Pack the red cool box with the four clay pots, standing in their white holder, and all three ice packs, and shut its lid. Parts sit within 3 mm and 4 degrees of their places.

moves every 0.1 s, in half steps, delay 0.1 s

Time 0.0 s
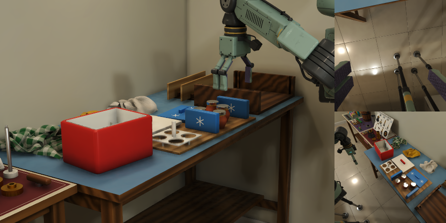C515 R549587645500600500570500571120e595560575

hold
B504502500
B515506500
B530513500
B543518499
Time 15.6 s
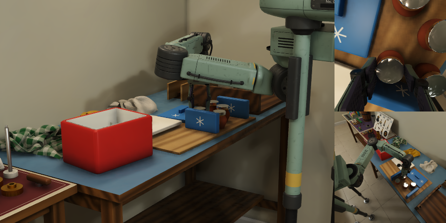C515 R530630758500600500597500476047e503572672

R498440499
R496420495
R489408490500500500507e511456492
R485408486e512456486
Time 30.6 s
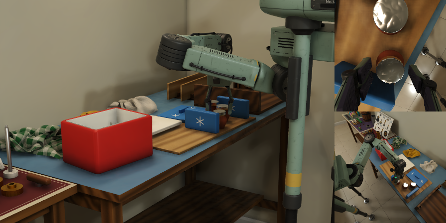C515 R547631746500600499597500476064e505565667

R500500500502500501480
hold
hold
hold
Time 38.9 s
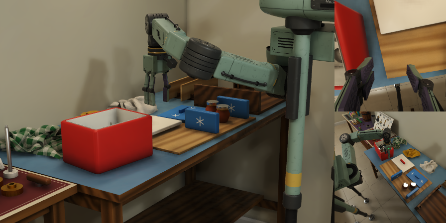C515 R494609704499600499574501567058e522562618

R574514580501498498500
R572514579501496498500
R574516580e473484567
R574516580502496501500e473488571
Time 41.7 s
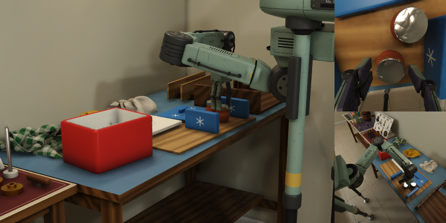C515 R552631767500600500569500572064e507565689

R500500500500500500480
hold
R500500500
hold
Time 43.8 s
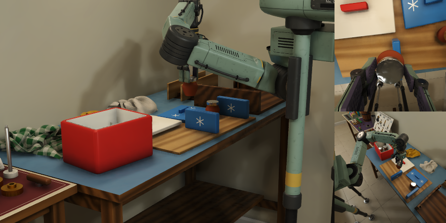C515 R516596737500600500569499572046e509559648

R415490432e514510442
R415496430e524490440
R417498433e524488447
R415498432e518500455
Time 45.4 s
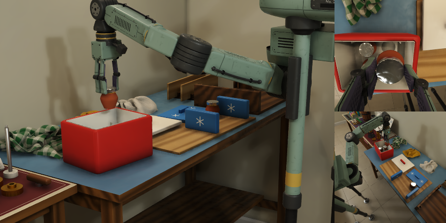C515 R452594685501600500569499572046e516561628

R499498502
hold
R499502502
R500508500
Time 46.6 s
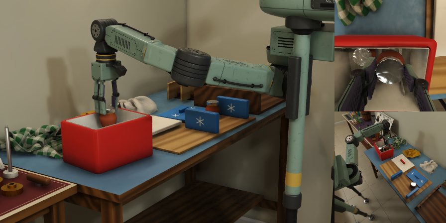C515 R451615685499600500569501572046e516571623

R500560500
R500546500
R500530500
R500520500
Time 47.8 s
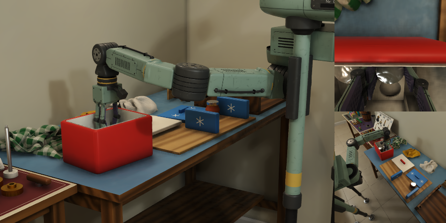C515 R451629685499600500569501572048e516579621

hold
R500492500
R500478500
R500452500e502470505
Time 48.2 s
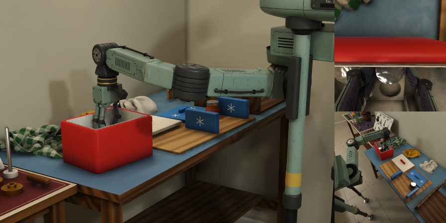C515 R451629685499600500569501572055e516578621

R500424500e501456512
R509412509498498499500e502454514
R523416525501496498500e501456516
R542438546501494498500e501464516
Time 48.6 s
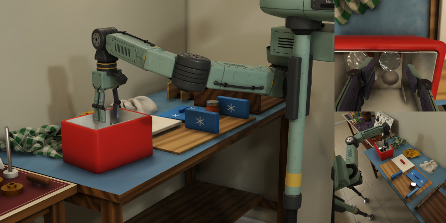C515 R452615685499600500569501573055e516571623

R560468564500490500500e500476513
R570488578500488500503e496484516
R574498580500486500500e492488521
R574504580499482497500e489490526
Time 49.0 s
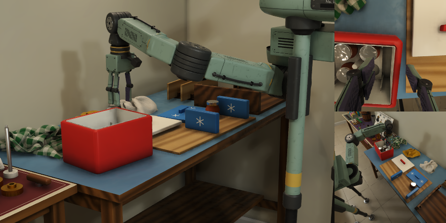C515 R464606698499600500564500577056e516565626

R574506580501480498500e488488532
R574508580501480498500e486490536
R576510581501480498500e486488540
R576512581500478500500e485486546
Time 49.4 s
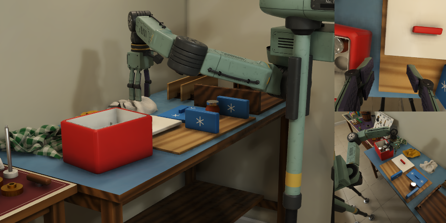C515 R481607717499600500551500586058e513561635

R574514580500478500500e485486551
R574514580501480498503e485486555
R574514580501480498500e487488556
R574516580501478498500e489488566
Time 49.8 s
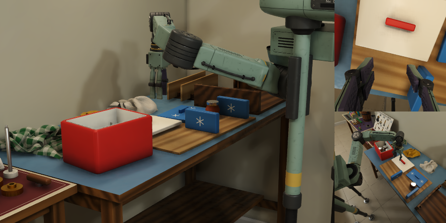C515 R495610732499600499539501592058e510559644

R574516580503478499500e483506572
R572514579502478501500e480522575
R574516580500478500500e485514582
R576518581501478498500e497498586
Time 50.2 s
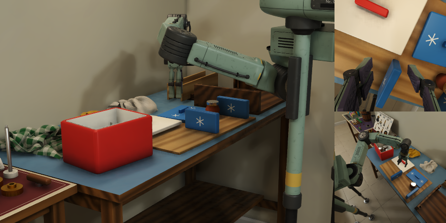C515 R511613749499600500523500597061e507559659

R574516580503480499500
R574514580502482501503
R572514579500484500500
R571516576501486498500e510516590
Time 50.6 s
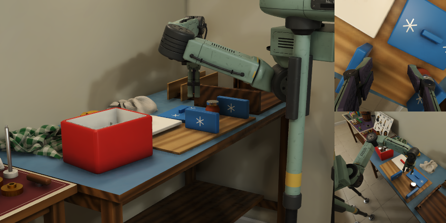C515 R529617768499600499507501600062e508559683

R567516575503488499500e511530589
R558514563502490501500e514524574
R541510543500494500500e515506550
R520504522e509498522
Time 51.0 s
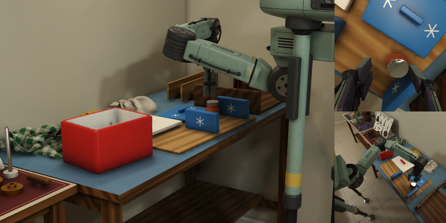C515 R541620782500600499499501600064e510563697

R509500509503498499500e503500508
hold
hold
hold
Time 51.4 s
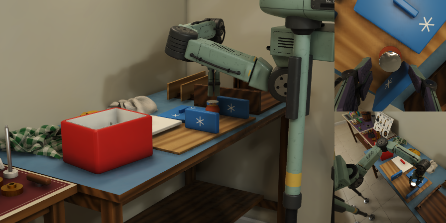C515 R544621785500600500497500600064e511563700

R500510500
R500520500
R500534500
R500542500
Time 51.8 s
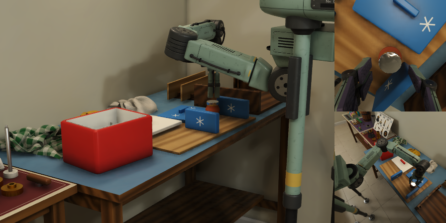C515 R544623785500600500497500600064e511564700

R500538500
R500526500
R500514500
hold
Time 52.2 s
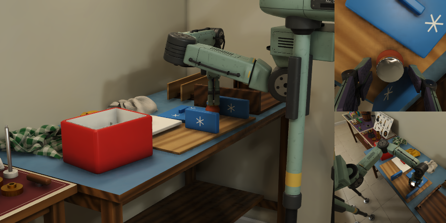C515 R544631785500600500498500600064e510568701

hold
R501498498500500500480
hold
hold
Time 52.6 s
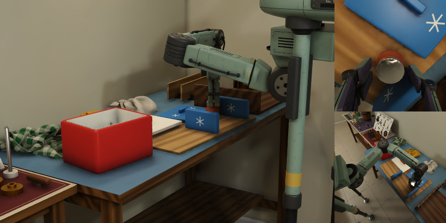C515 R544631785500600500497500600062e510568701

hold
hold
hold
R500498500
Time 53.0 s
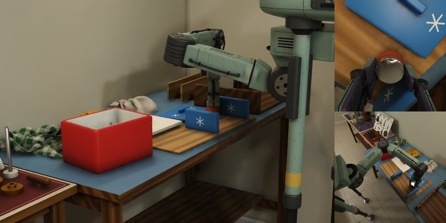C515 R544631785500600500497500600047e510568701

R500484500500500500495
R496466498e505478496
R487442482500502500500e502468479
R473426464500504500500e496464455
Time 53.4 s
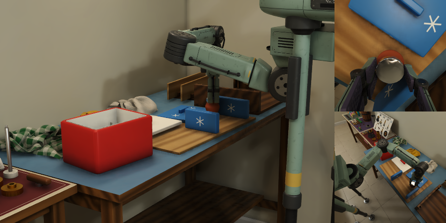C515 R543626784500600500498500600046e510566700

R457430440500508500500e488472431
R445444423500512500500e483484415
R441460414498514499500e483492406
R439464413498516499500e487498406
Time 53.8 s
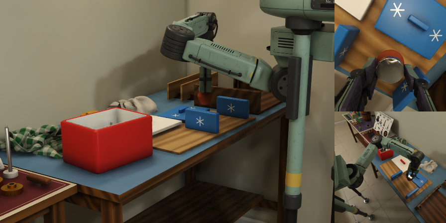C515 R532612768500600501506499600046e507560682

R437466412497518501500e493500407
R436466409497520501500e498502407
R436466409498520499500e501504409
R437466412500520500500e504510412
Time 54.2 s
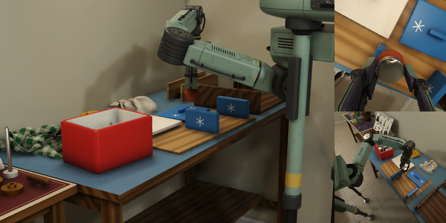C515 R521605752500600500518500598046e506560666

R435468411500522500500e509512417
R437470412498522499500e513508421
R435474411498522499500e526486417
R437478412499524502500e531484421
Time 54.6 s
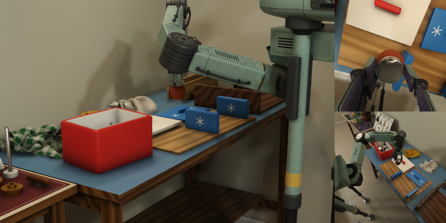C515 R506598731501600501535499594046e510561644

R434480408499524502500e534484423
R434484408500522500500e535486430
R435488407498522499500e532498438
R435492407497522501500e533496443
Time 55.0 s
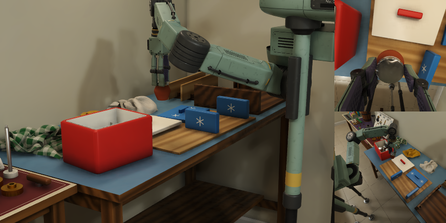C515 R494595714501600501548499588046e515559631

R434496410499520502500e535490448
R433498407499518502500e531500453
R434500406500518500500e521516459
R435500411500516500500e523502467
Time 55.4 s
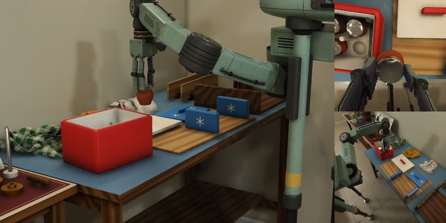C515 R480594694500600500560500580046e522559620

R437500412499514502500e527486473
R445498418499512502500e523492478
R457498438499508502500
R471500460
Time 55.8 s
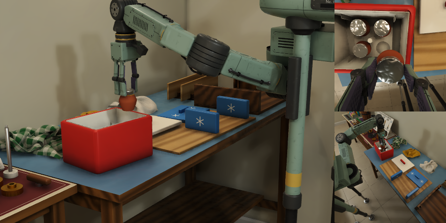C515 R466594675500600501568499573046e527560613

R486500484499502502500
hold
hold
hold
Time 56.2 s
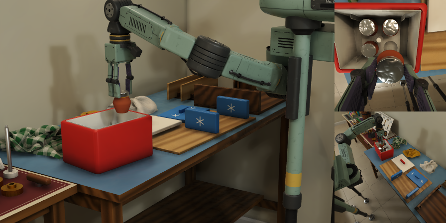C515 R464594672500600500569500572046e527560613

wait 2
R502508501
R502520501
R501536498
R500548500e501520489
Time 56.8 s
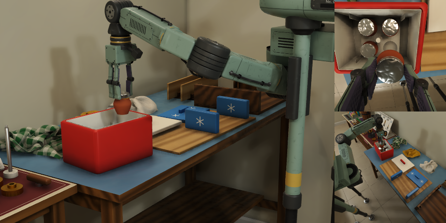C515 R465597673499600500569500572046e527561612

R500562500e503526486
R500568500e500534487
R500574500e500536487
R500572500e503534486
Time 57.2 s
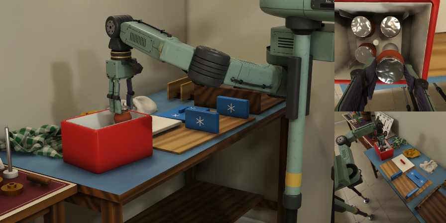C515 R464611672500600500569500572046e527569609

R503568499e502534487
R502562501e500532491
R500544500e501522494
R500530500
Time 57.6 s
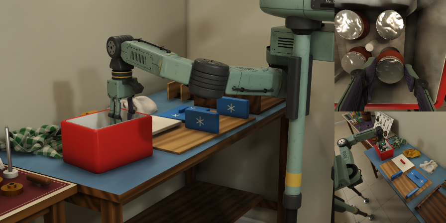C515 R465624673499600500569500572046e527574608

R500520500
R500514500
R500508500
hold
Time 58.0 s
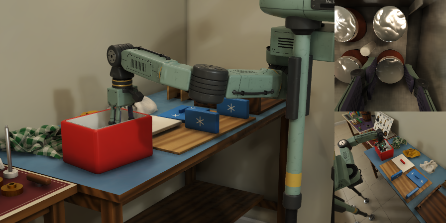C515 R465629673499600500569500572046e527577607

hold
R500502500500500500510
R500502500500500500508
hold
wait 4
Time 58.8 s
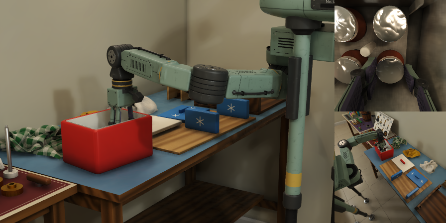C515 R465629673500600500569500572051e527577607

hold
R501492498
R500480500
R500458500
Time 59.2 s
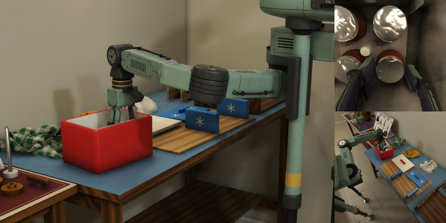C515 R465628672499600500569500573055e527577607

R500430500e504460506
R506414505
R518412518
R535432538
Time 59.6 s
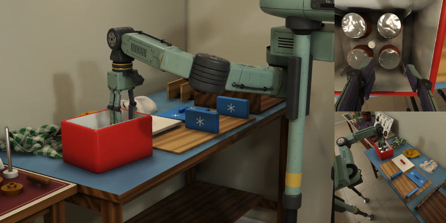C515 R466614673499600500569500572055e527570608

R554462557500498500500e498472513
R569490571500498500497e495480513
R573502573500496500500e492484516
R573506573501496498496e486488522
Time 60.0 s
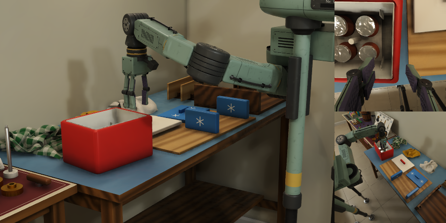C515 R480607688499600500568501574051e526564612

R573510573501496498500e486488524
R574514576501496498500e480490530
R574514576e477488536
R572516575501498498500e477486540
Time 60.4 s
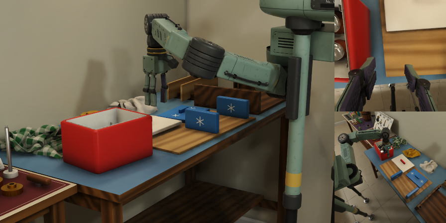C515 R493609701499600500566501575050e524562616

R571518572501496498500e476488544
R573518573501496498497e474486552
R574518576501496498500e473484558
R571518572e466506563
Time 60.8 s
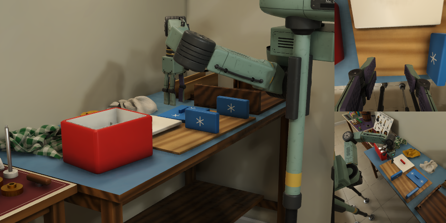C515 R508612717500600499564501577049e519558626

R572516575501496498500e458522573
R571516572
R568516570
R555514555502498501500
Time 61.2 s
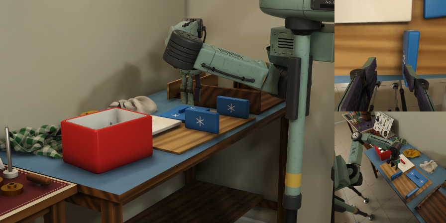C515 R524616732500600499562500578047e511559641

R537510537
R520504522
hold
hold
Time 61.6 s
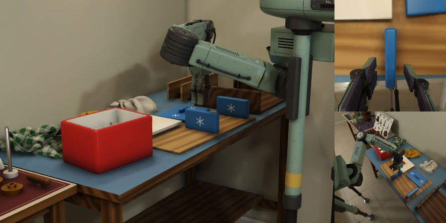C515 R531618739499600500561501579047e509558652

hold
hold
R500510500
R500522500
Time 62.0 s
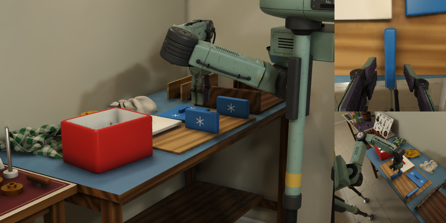C515 R531618739500600500561500579047e509559652

R500534500e496510500
R500542500e496510500
R500544500
R500544500
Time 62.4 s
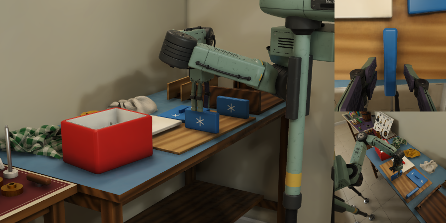C515 R531625739500600500561500579047e508560652

R500536500
R500526500
R500514500
hold
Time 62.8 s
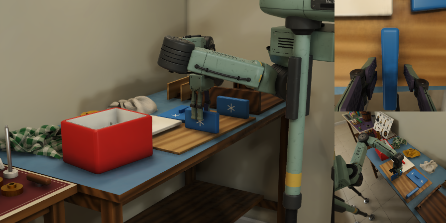C515 R531632739500600500561500579048e507564653

hold
R500500500500500500472
hold
hold
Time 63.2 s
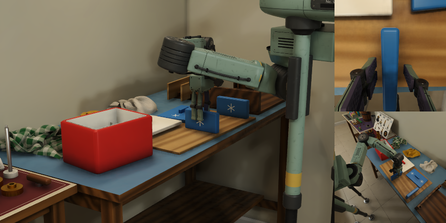C515 R531633739500600500561500579045e506565653

hold
hold
hold
hold
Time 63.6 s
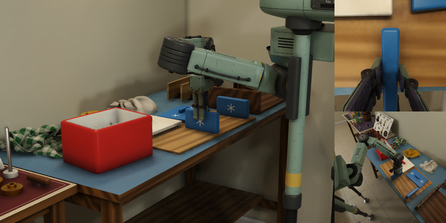C515 R531633739500600500561500579024e506565653

hold
R498496499500500500494
R498486499
R496470495
R481448484500502500500e513478475
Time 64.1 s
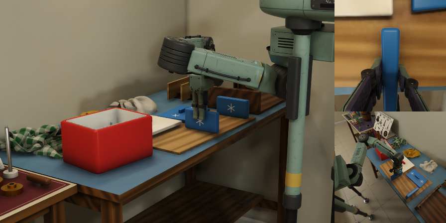C515 R530632739500600500561500579023e507564652

R462432469e518476455
R444432456e520486443
R433436446500502500500e523490438
R428440443498504499500e524492440
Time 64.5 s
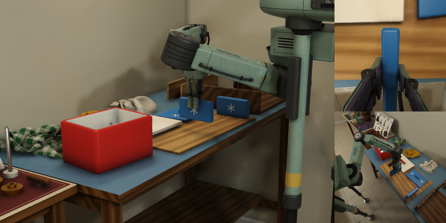C515 R523619733500600500562500578023e510561644

R428442443e524492449
R427446440499504502500e522498453
R427450440499504502500e520500456
R425456440500504500500e519500463
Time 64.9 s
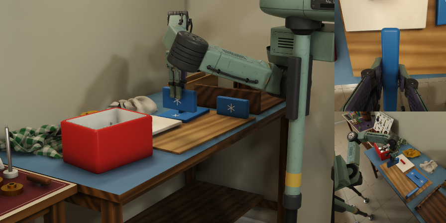C515 R506606719500600500565500576023e516560630

R423462439500504500500e518500469
R422468438499504502500e514506471
R421474435499504502500e512506477
R417482433499504502500e510506480
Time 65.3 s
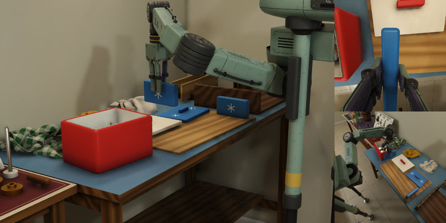C515 R490598706500600500567499574023e519561623

R415490432e512502481
R420496437499502502500e515484488
R427498440e513482491
R444498456499502502500e506492496
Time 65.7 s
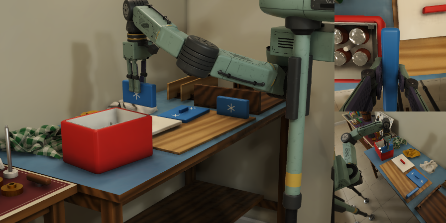C515 R474596694501600500568499573023e521560621

R464498473
R483500489
R496500498
hold
